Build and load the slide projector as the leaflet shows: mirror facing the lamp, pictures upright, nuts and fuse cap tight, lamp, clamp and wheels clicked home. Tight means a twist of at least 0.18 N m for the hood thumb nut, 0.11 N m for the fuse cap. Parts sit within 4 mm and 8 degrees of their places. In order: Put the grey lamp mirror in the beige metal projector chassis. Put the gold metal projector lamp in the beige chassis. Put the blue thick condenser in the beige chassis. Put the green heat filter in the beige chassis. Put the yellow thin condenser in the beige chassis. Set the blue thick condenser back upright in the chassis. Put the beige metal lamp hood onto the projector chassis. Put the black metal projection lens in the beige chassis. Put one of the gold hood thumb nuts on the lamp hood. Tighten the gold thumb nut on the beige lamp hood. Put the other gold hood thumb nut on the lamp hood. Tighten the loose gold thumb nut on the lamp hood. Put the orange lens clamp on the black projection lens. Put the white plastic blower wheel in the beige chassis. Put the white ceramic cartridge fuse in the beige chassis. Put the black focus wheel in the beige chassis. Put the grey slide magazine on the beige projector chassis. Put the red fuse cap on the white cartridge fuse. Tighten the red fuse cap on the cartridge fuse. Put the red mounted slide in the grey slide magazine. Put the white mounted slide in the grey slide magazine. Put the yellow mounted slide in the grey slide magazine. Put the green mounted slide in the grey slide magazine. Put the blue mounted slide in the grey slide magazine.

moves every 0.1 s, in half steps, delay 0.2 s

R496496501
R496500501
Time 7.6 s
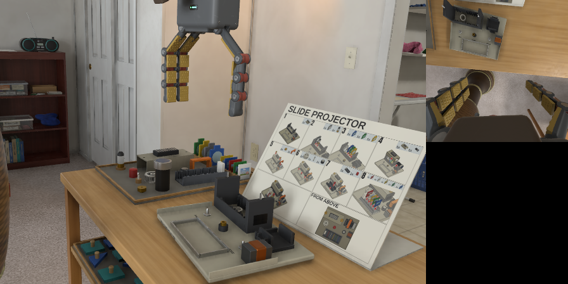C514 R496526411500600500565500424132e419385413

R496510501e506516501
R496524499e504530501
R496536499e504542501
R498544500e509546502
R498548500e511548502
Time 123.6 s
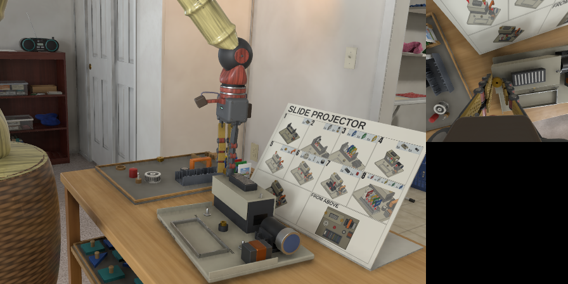C514 R512577501499600500510500400022e440437476

R498496500500608498500
R498496500500608500500
R500496500502610500500
R500496498501610498500
R500496498500610498500
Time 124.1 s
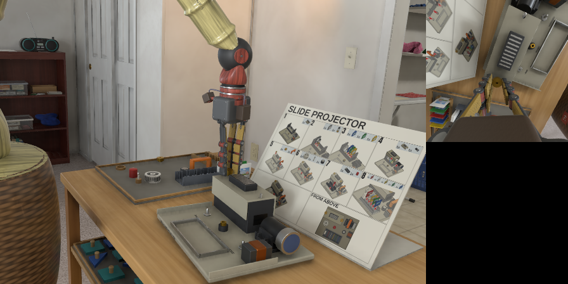C514 R513577501499600500426500433022e440437476

R500496498500610498500
R500496498500608498500
R500496498500608498500
R500496498500610498500
R497496497500602498500
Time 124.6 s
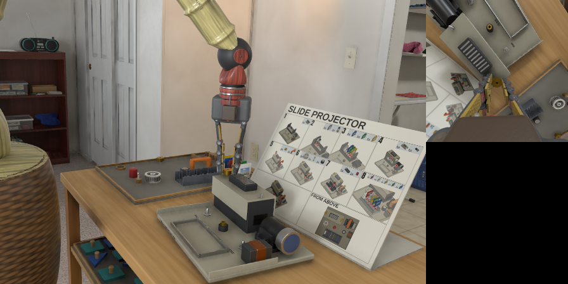C514 R513577501500600501408500539022e439437476

R498496499500564498500
hold
hold
hold
R498496499500500500510
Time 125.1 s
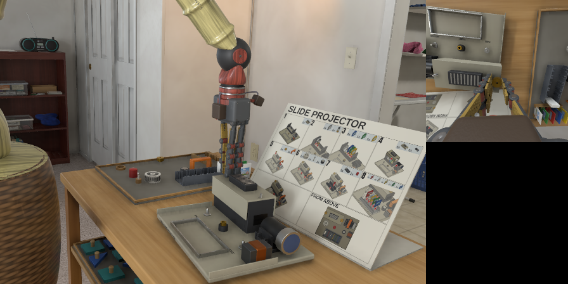C514 R513578501501600501446500584022e439437476

R498496499500500500508
hold
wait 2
R498496499
R498498500500476500500
R498498500500432500500
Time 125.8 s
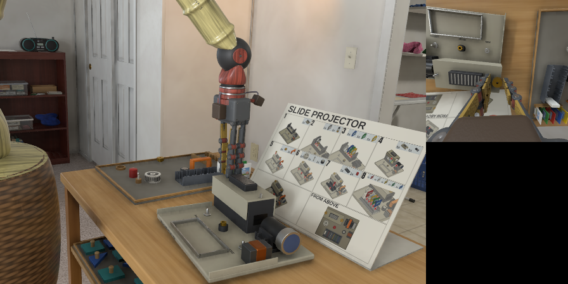C514 R513577501501600501446500584030e439437476

R498496500498400500500
R496496501500392500500
R496496501500390500500
R496496499500390500500
R496496499500390500500
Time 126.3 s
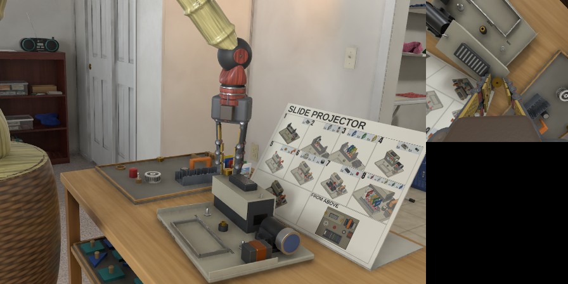C514 R513578501500600501401500514030e440437476

R498498499500392500500
R498498500500392500500
R496496501500390500500
R496496499500390500500
R496496499500390500500
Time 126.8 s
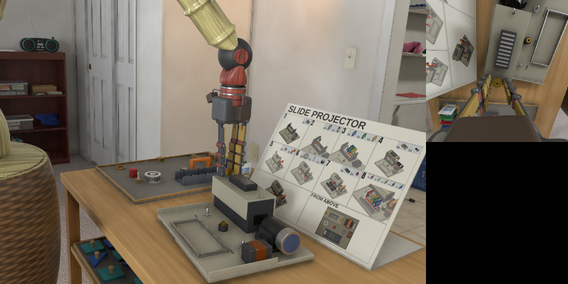C514 R513578501500600501437500422030e440437476

R498496499500390500500
R498498499500392500500
R498498499500392500500
R498496499500390500500
R498496500500390500500
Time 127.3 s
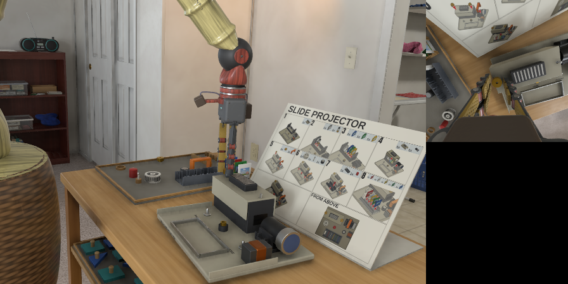C514 R512578501499600500535500406030e440437476

R498496500500390500500
R498498499500390498500
R498496499500392498500
R498496499500392500500
R498496500500390500500
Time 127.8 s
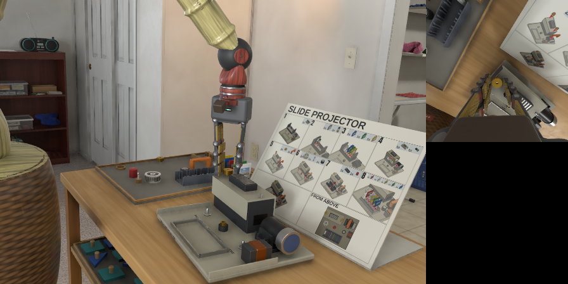C514 R512578501500600499598500483030e439437476

R498498500500390500500
R498496500500390498500
R500496498500392498500
R498496499500392500500
R498496500500390500500
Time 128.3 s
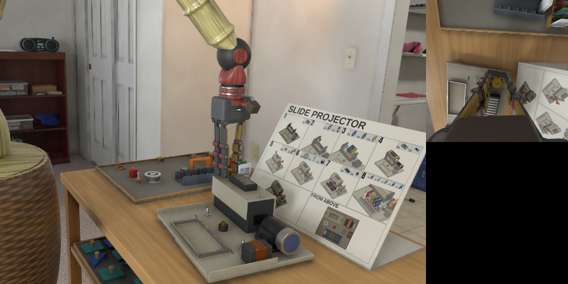C514 R513577501501600499565500576030e439437476

R500496500500390500500
R498496500500416500469
R498498500500460498500
R498496500500490498500
R496496499
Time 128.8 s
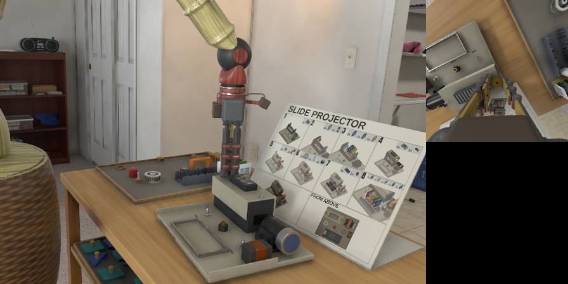C514 R513578501501600500491500600030e439437476

hold
hold
hold
hold
R497496497500524500500
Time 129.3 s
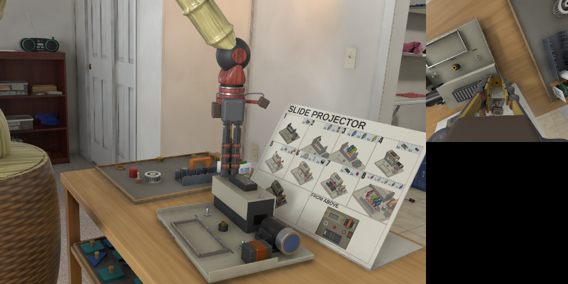C514 R513577501502600500491500600023e439436476

R497498497500568500500
R497498497500600500500
R495498497500610502500
R495498497500610502500
R495498497500610500500
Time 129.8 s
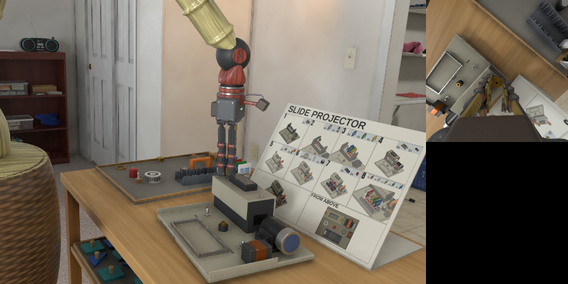C514 R513578501501600499552500585022e439437476

R493498497500612500500
R494498499500612500500
R494498499500610500500
R494498499500610500500
R494498499500612500500
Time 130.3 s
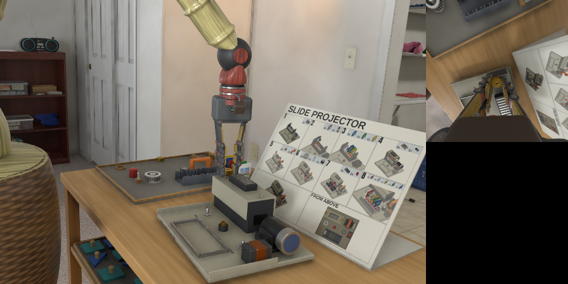C514 R513578501500600499600500498022e439437476

R494498501502612500500
R494498501502610500500
R494496501500610500500
R496496501500610500500
R496496501500610500500
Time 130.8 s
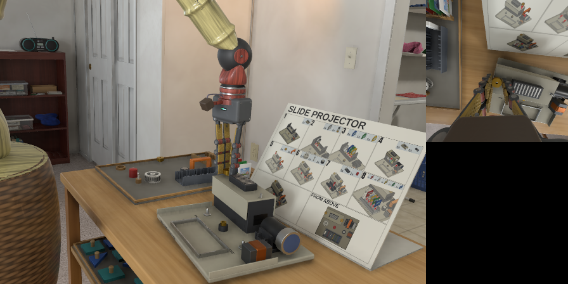C514 R513578501500600499550500413022e440437476

R497496503500610500500
R499496502502610500500
R499496502502610500500
R498496500500610500500
R500496500500610500500
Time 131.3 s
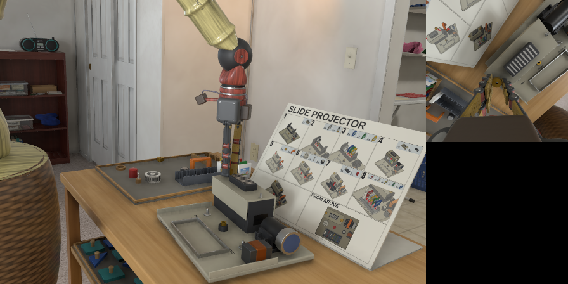C514 R512578501499600500450500413022e440437476

R500496500500610498500
R500496500500610498500
R500496500500608498500
R500496498501608498500
R500496498501610498500
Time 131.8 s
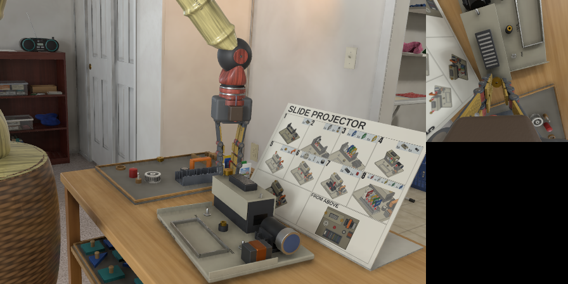C514 R513578501500600500400500499022e440437476

R500496498500610498500
R500496498500610500500
R500496498500584500500
R499496496500540500500
hold
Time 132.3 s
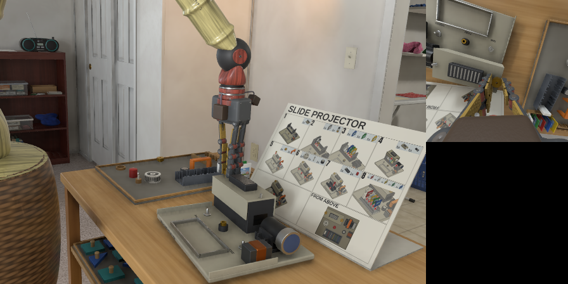C514 R513578501501600500442500581022e439437476

hold
R498496499500500500500
hold
hold
hold
R498496499500500500500
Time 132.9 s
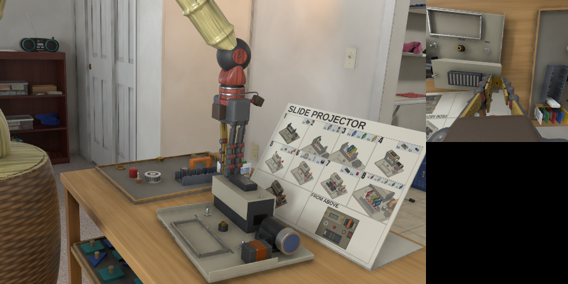C514 R513578501501600500446500584022e439437476

hold
hold
hold
R498496499500500500510
R498496499500500500508
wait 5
R498498500500470500500
R498498500500426500500
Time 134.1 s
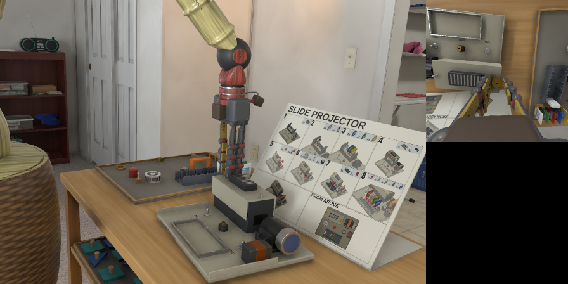C514 R513578501501600500446500584030e439437476

R498496499500398500500
R498496499500390498500
R496496501500390498500
R496496501500392500500
R496496501498392500500
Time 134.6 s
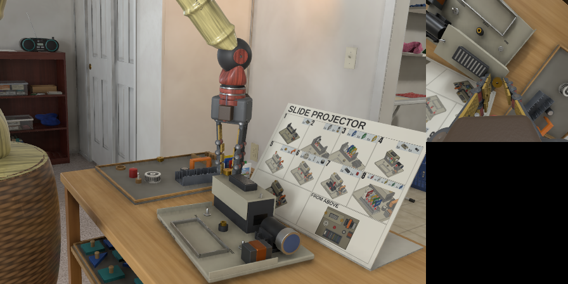C514 R513578501501600501402501522030e439437476

R498498499498390500500
R496498499500390502500
R496496499500392502500
R496496499500390500500
R496496499500390500500
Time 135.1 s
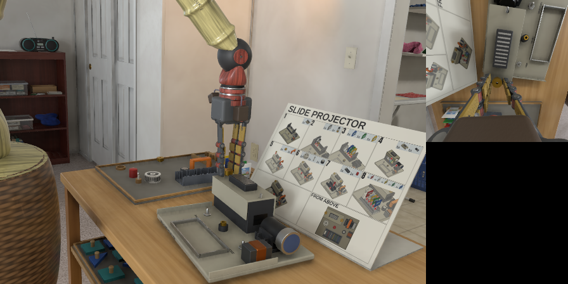C514 R513578501499600501431500428030e440437476

R498496499500390500500
R498496499500390500500
R498498499500392500500
R498498500500392500500
R498498500500390500500
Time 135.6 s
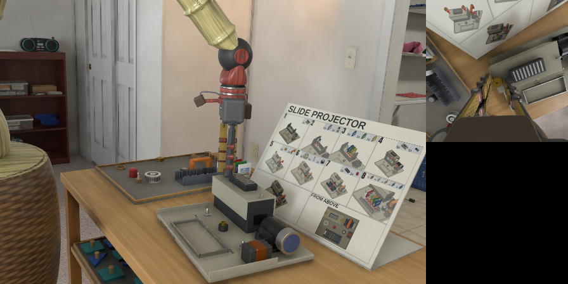C514 R512578501499600500518500402030e440437476

R498496499500390500500
R498496499500390500500
R498496499500390498500
R498496499500392498500
R498496499500392500500
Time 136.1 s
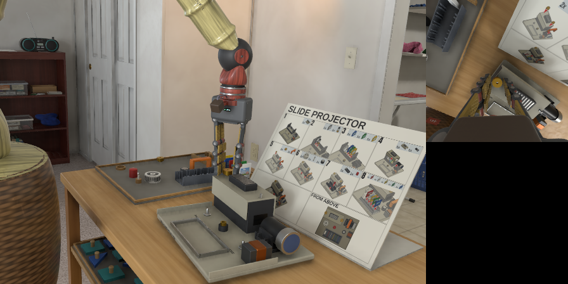C514 R513578501499600499597500475030e439437476

R500496500500390500500
R500498500500390500500
R498496500500390500500
R498496500500392498500
R498496500500392498500
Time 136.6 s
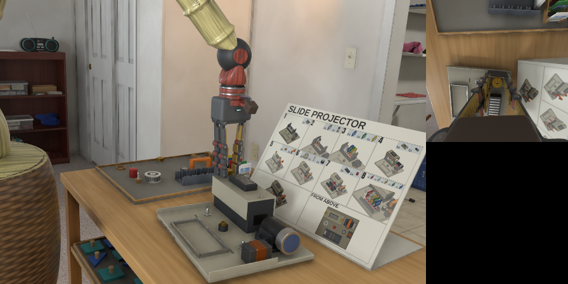C514 R513578501500600499571500570030e439437476

R498496500500390500469
R498496500500418500500
R498498499500464500500
hold
R498496500
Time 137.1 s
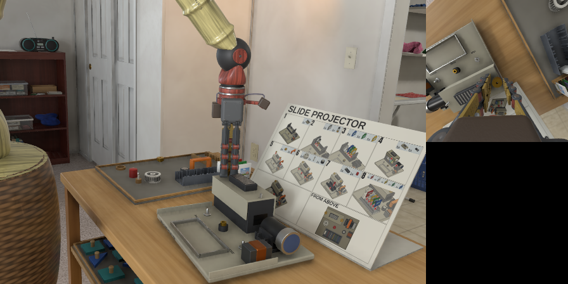C514 R513578501501600500491500600030e439437476

hold
hold
hold
hold
R498496499500528500500
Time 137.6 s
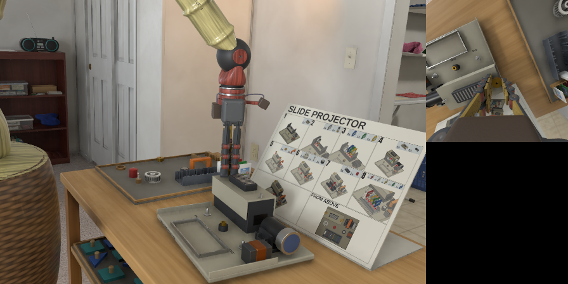C514 R513578501501600500491500600023e439437476

R498496499500574500500
R497496497500602500500
R497496497500608500500
R497496497500608500500
R495496497500610500500
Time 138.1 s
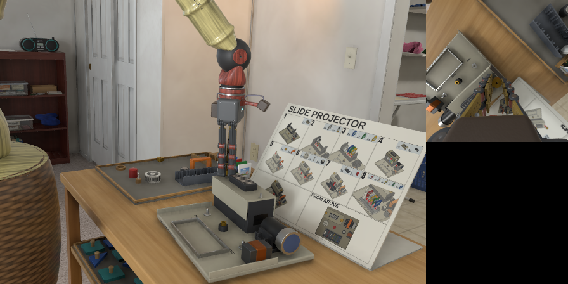C514 R513578501501600500536500593022e439437476

R495496497500610500500
R496496499500610500500
R494496499500610500500
R494496499500608500500
R494496499500608500500
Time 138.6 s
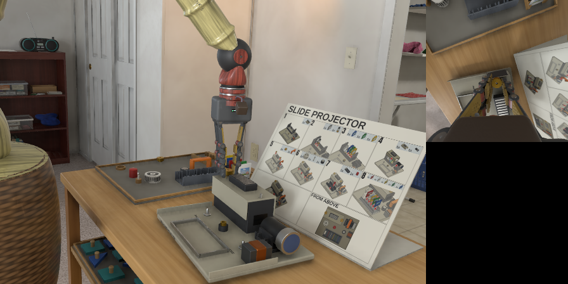C514 R513578501500600499599500516022e439437476

R494496499500610500500
R494496499500610500500
R494496501500610500500
R494494501500610500500
R494494501502610500500
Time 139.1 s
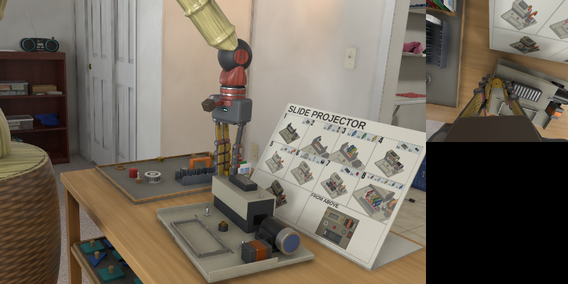C514 R513578501500600499556499417022e440437476

R496494501502610500500
R496494501500610500500
R496494501500608500500
R497494503502608500500
R499494502502610500500
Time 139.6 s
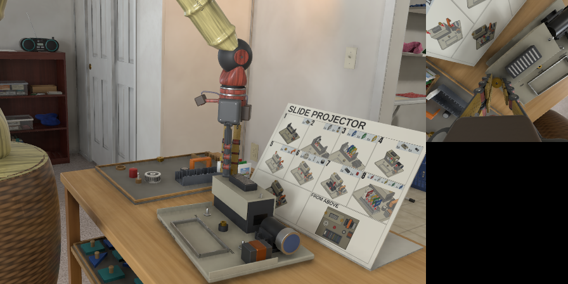C514 R513578501500600500457500410022e440437476

R498494500500610500500
R498494500500610498500
R500494500500610498500
R500494500501608498500
R500494500501608498500
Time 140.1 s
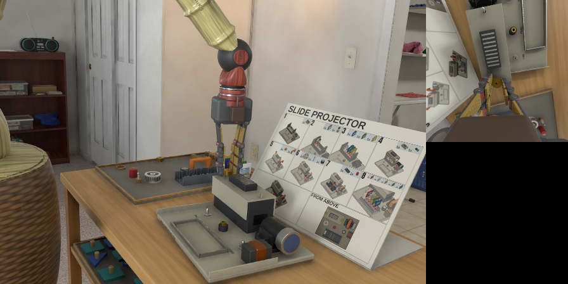C514 R513578501500600500402500480022e440437476

R500494500500610500500
R500494500500610500500
R500494498500580498500
R500494498500536498500
hold
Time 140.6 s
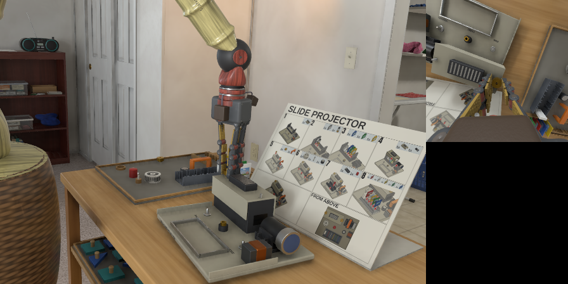C514 R513578501501600500439500579022e439437476

hold
R500494498500500500510
R500494498500500500508
hold
R500494498500498498500
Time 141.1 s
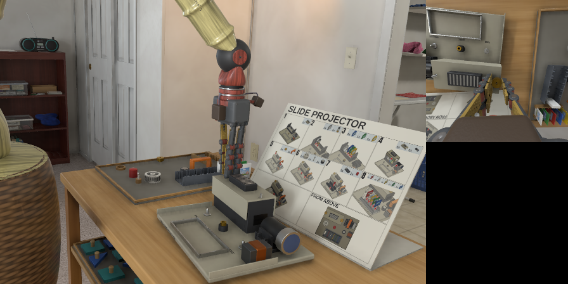C514 R513578501501600500446500584022e439437476

hold
hold
R496498501500488500500
R498498500500450500500
R498498500500410500500
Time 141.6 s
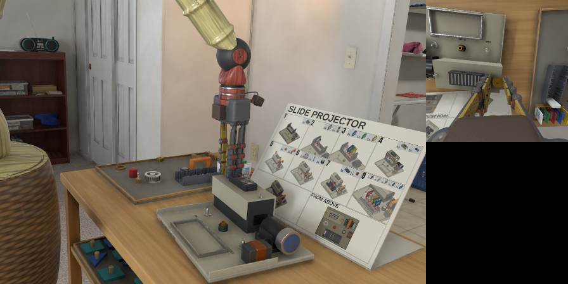C514 R513578501501600500445501583030e439437476

R496496501500394500500
R496496501500392500500
R496496499498390500500
R496496499498390500500
R496496501500390500500
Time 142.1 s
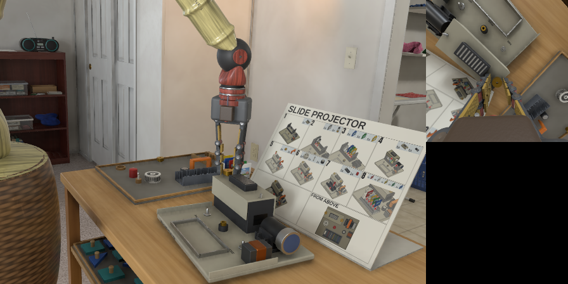C514 R513578501501600501401501512030e439437476

R498498500500390500500
R498498499500390500500
R496496499500392502500
R496496499500392500500
R496496499500390500500
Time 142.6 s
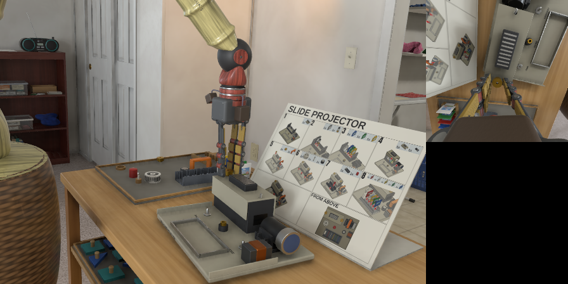C514 R513578501500600500432500427030e440437476

R496498499500390500500
R498496499500390500500
R498498499500390500500
R498496499500390500500
R498496499500392500500
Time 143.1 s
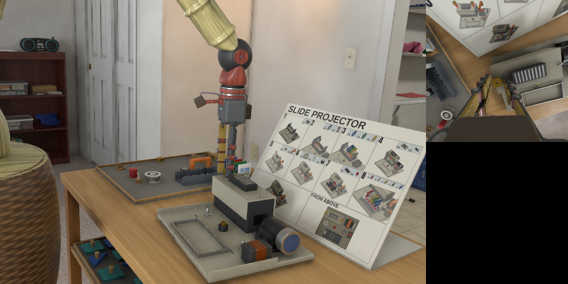C514 R512578501499600500538500407030e440437476

R498496499500392498500
R498498500500390498500
R498496500500400500469
R498496500500442500500
R498496499500482500500
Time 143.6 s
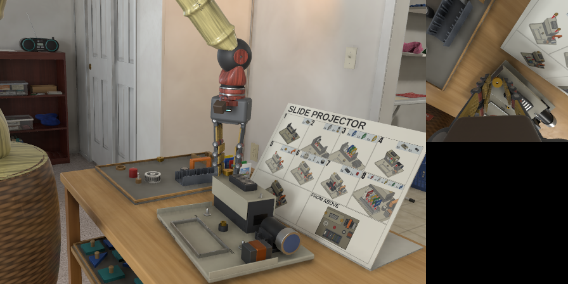C514 R512578501500600499599500484030e440437476

hold
R498496499500500500500
R496496499
hold
hold
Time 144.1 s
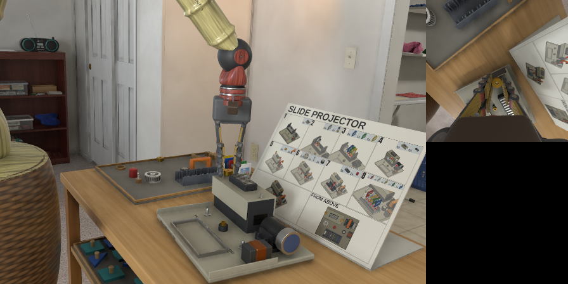C514 R513578501500600499600500501023e440437476

R496496499500510500500
R496496499500548500500
R496496499500586500500
R496496499500604500500
R496496499500608500500
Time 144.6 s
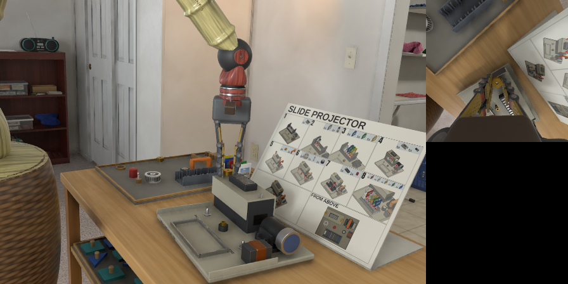C514 R513578501500600499599500486022e440437476

R496496501500608500500
R496496501500608500500
R496496501500606500500
R496496501500606500500
R496496501500606500500
